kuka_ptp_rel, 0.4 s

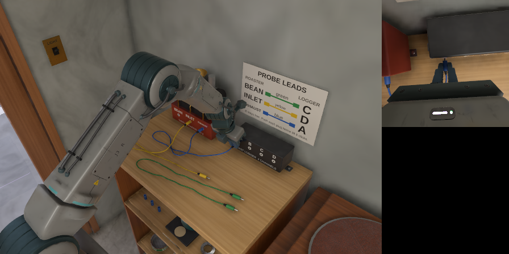R joints 1 52 5 86 -21 20 24, 735 12 899, 40 -4 -92, -8 -100 1, 10. Torso joints 580. Base. Camera 45 -415 1629, 57 53 -63, 64 -76 -5

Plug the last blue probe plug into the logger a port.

PTP_REL {A1 0.33, A2 1.14, A3 0.50, A4 -2.39, A5 0.18, A6 1.31, A7 -0.63}
GRIP(0.0)
